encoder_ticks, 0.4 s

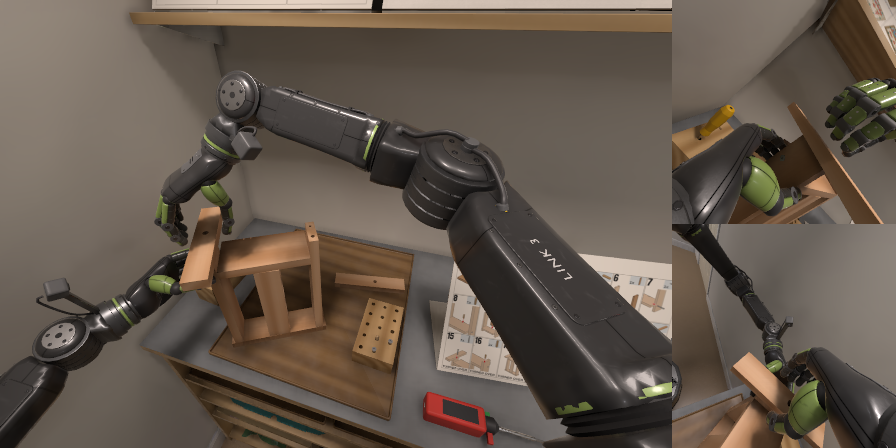R joints 102 2 -85 56 125 -73 -46, 499 121 349, -2 3 -100, -17 98 3, 53, tips 15 13 124, 21 81 125, 4 81 125, -13 81 121, -28 83 109. L joints 21 47 -27 100 128 -28 15, 515 139 253, 0 -100 0, -100 0 -1, 53, tips 15 -14 124, 21 -82 125, 3 -82 125, -12 -83 122, -27 -77 109. Torso joints 458. Base. Head -13 38. Camera 108 -16 640, 77 -18 -61, -22 -98 0
3210,2072,1076,2683,3472,1212,1522,53,15,13,124,21,81,125,4,81,125,-13,81,121,-28,83,109,2290,2582,1742,3188,3499,1733,2217,53,15,-14,124,21,-82,125,3,-82,125,-12,-83,122,-27,-77,109,458,0,0,2048,1903,2477

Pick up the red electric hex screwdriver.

3219,2186,1091,2797,3538,1086,1500,53,15,13,124,20,81,125,4,81,125,-13,81,121,-28,83,109,2290,2582,1741,3186,3500,1732,2218,38,19,-66,103,20,-52,118,5,-64,121,-12,-74,121,-27,-77,109,458,0,0,2048,1903,2477
